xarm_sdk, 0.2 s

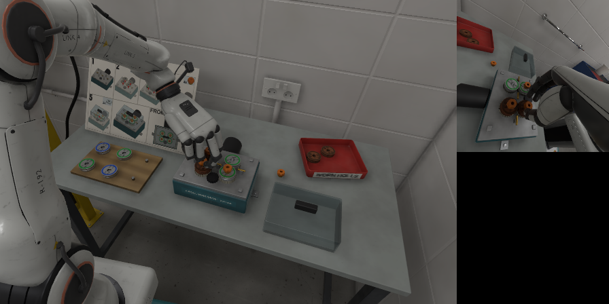R 491 -144 137, -2 -6 -100, -50 -86 6, 29, tips 21 41 177, 34 91 178, 9 92 178, -14 57 94, -30 55 84. Base. Camera -69 -294 699, 72 10 -68, 18 -98 4
arm.set_servo_cartesian([491.4, -143.8, 137.0, 176.3, -1.0, -30.0])
arm.set_gripper_position(183)
arm.move_thumb(21.1, 40.9, 176.6)
arm.move_index(34.2, 91.2, 177.6)
arm.move_middle(9.0, 91.8, 177.9)
arm.move_ring(-14.1, 56.8, 93.6)
arm.move_little(-29.9, 55.2, 84.2)
base.move(0.0, 0.0, 0.0)

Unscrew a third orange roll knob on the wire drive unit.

arm.set_servo_cartesian([490.4, -142.6, 133.7, 176.3, 0.0, -58.1])
arm.set_gripper_position(181)
arm.move_thumb(21.3, 41.0, 176.6)
arm.move_index(34.2, 90.7, 177.6)
arm.move_middle(9.0, 91.7, 178.3)
arm.move_ring(-14.2, 56.7, 93.4)
arm.move_little(-29.4, 55.2, 84.3)
